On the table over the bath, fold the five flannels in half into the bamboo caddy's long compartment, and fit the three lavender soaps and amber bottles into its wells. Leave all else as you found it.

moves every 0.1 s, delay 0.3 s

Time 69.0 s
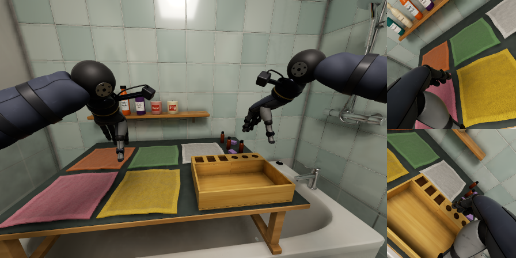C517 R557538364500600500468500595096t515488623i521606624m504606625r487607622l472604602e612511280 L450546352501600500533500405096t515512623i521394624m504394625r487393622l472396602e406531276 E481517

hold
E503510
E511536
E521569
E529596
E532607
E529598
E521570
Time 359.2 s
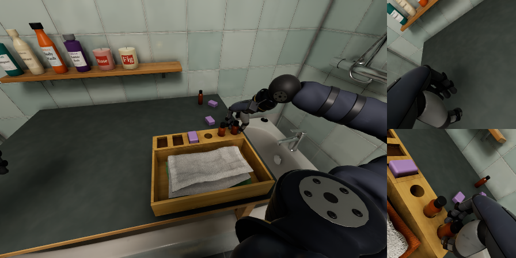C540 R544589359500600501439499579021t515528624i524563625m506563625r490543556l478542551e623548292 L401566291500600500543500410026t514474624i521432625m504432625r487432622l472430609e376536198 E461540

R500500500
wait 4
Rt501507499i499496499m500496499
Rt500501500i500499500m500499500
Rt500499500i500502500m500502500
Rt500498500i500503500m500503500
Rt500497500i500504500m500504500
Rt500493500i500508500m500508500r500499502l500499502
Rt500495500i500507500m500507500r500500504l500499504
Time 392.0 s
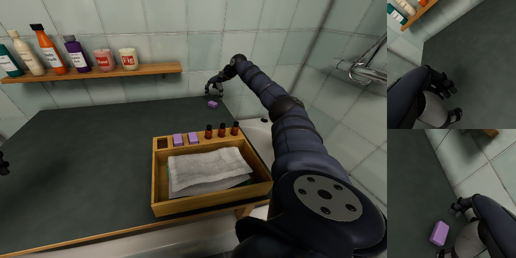C540 R532597439503600508426497567069t515505625i524588626m507588625r490540566l478539560e570562346 L401567291500600500543500410026t514474624i521432625m504432625r487432622l472430609e376536198 E461540

hold
hold
R500500500
hold
hold
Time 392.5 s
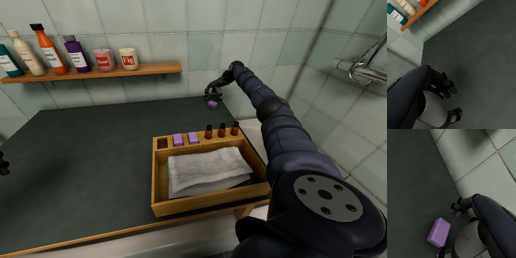C540 R533603442504600508425497566069t515505625i524588626m507588625r490540566l478539560e566563347 L401567291500600500543500410026t514474624i521432625m504432625r487432622l472430609e376536198 E461540

R500502500
R500504500t500502500i499500500m500499500
R500506500t500507500i499498500m499496500r500500498l501501498
R500507500t500501500i500501500m500499500r500501500l501500500
R499508500i500499500r500500501
R499508500t500498500m500501500r500500501
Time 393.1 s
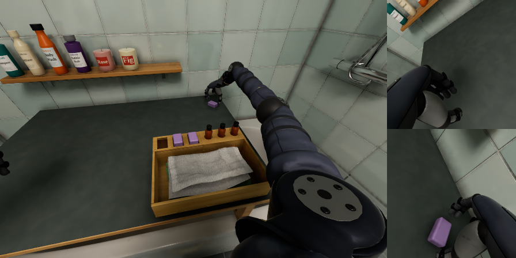C540 R533605442504600508425497567065t515507625i523588626m506587625r490540565l479539559e566563347 L401567291500600500543500410026t514474624i521432625m504432625r487432622l472430609e376536198 E461540

R500508500
R500506500t500502500i500501500m500499500
R499504500t500506500i500499500m500497500r500500498l500500499
R499502500t500501500i500501500m500499500r499500500l500501500
R500501500t500498500i500499500m500501500r500500501l500500501
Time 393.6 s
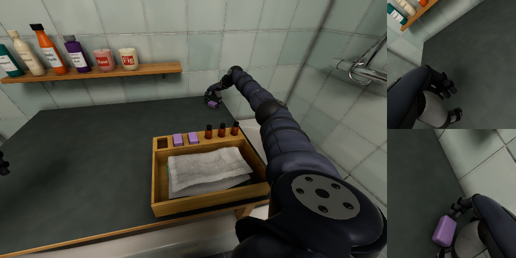C540 R533609442504600508425497567065t515507625i524587626m506587625r490540566l479539559e566565347 L401567291500600500543500410026t514474624i521432625m504432625r487432622l472430609e376536198 E461540

Rr500500501l500500501
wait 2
Rt500504500i500497500m500495500
hold
Rt500504500i500497500m500495500
Rt500504500i500496500m500495500
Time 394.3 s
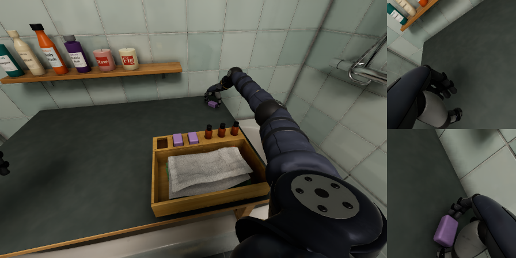C540 R533610442504600508425497567063t515508625i524586626m506585625r490540566l479539560e565566347 L401567291500600500543500410026t514474624i521432625m504432625r487432622l472430609e376536198 E461540

Rt500504500m500495500
Rt500504500i500496500m500495500
Rt500499500i500495500m500499500
Ri500495500
Ri500494500m500501500
